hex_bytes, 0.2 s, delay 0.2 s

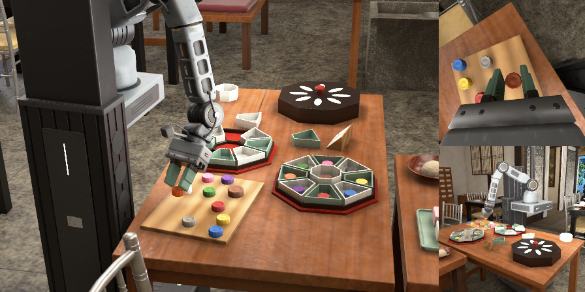R -121 754 1407, -38 71 -59, -84 0 54, 32. Base. Camera 834, -1 42 91, 100 2 0

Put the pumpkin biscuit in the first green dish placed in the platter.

63690F63487F7FF787AF6800800800
